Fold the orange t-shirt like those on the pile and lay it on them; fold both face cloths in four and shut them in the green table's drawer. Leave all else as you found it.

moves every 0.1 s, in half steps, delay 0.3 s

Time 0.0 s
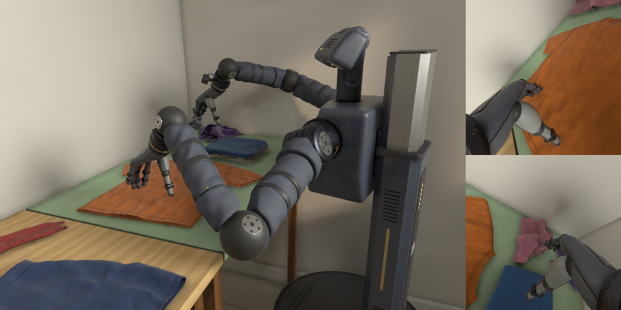C518 R475565566500600500420500560096t515488623i521606624m504606625r487607622l472604602e559534599 L448586459500600500580500439096t515512623i521394624m504394625r487393622l472396602e505583391

hold
E491499
E469495
E438490
E406485
E379482
E362479
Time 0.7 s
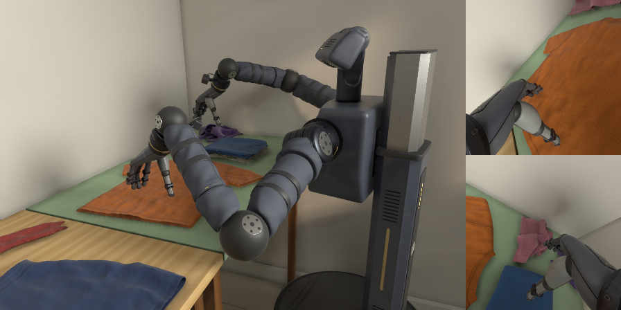C518 R475565566500600500420500560096t515488623i521606624m504606625r487607622l472604602e559534599 L448586458500600500580500439096t515512623i521394624m504394625r487393622l472396602e505583391

E357478
E366480
E386483
E416487
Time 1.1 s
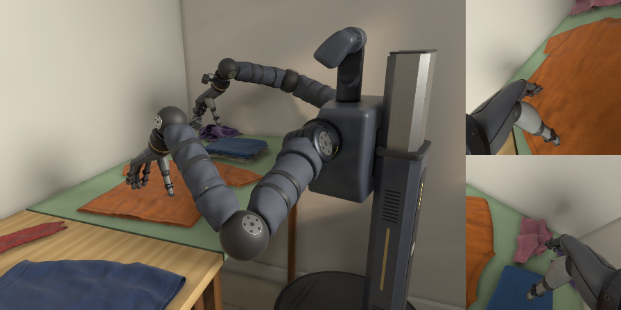C518 R475565566500600500420500560096t515488623i521606624m504606625r487607622l472604602e559534599 L448586458500600500580500439096t515512623i521394624m504394625r487393622l472396602e505583391

E451492
hold
hold
hold
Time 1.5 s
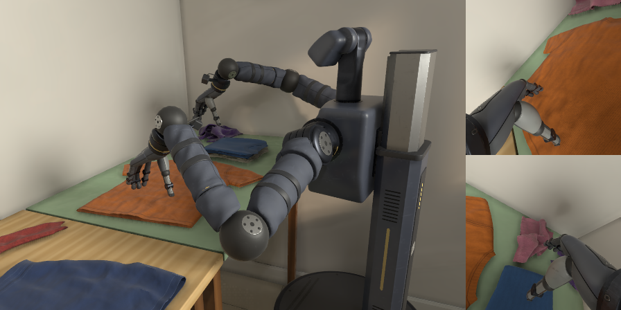C518 R475565566500600500420500560096t515488623i521606624m504606625r487607622l472604602e559534599 L448586459500600500580500439096t515512623i521394624m504394625r487393622l472396602e505583391

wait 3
E502500
E515498
E538494
E567489
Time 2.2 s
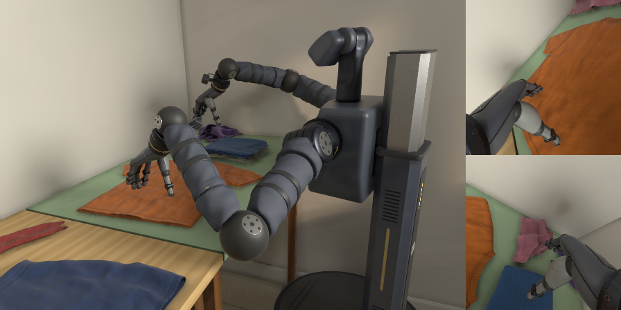C518 R475565566500600500420500560096t515488623i521606624m504606625r487607622l472604602e559534599 L448586458500600500580500439096t515512623i521394624m504394625r487393622l472396602e505583391

E597485
E623481
E643478
E656475
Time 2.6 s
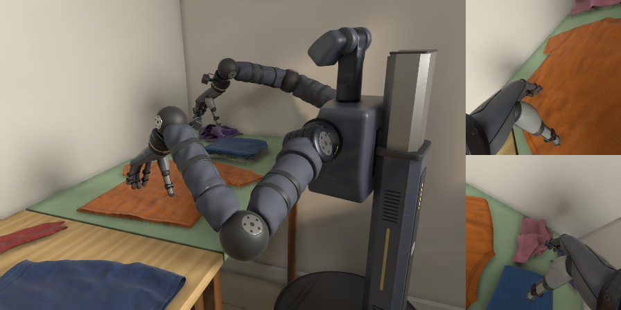C518 R475565566500600500420500560096t515488623i521606624m504606625r487607622l472604602e559534599 L448586459500600500580500439096t515512623i521394624m504394625r487393622l472396602e505583391

E662474
E659475
E649477
E631479
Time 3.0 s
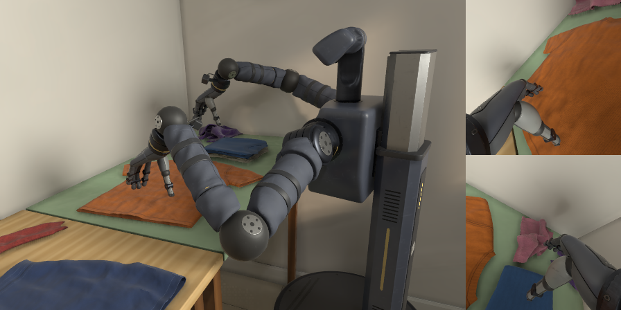C518 R475565566500600500420500560096t515488623i521606624m504606625r487607622l472604602e559534599 L448586459500600500580500439096t515512623i521394624m504394625r487393622l472396602e505583391

E607483
E577488
E545493
hold
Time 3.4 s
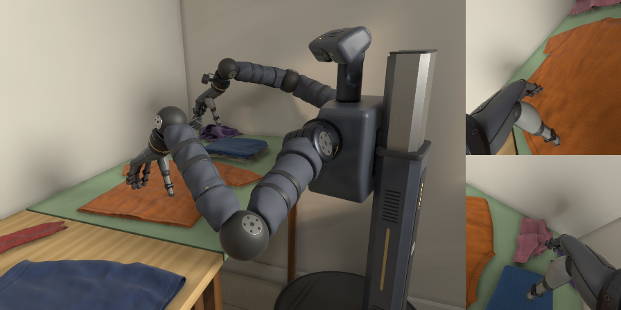C518 R475565566500600500420500560096t515488623i521606624m504606625r487607622l472604602e559534599 L448586458500600500580500439096t515512623i521394624m504394625r487393622l472396602e505583391

hold
hold
hold
hold
